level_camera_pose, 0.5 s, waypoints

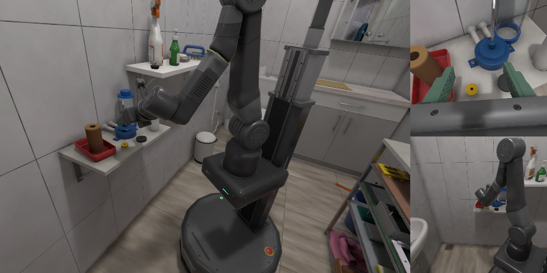R -242 323 650, -61 56 56, 68 0 74, 68. Base. Camera 443, 5 49 87, 99 -11 0
R439581413439556556568500574068 B500500500

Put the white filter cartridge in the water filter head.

R457580445452559565581500559068
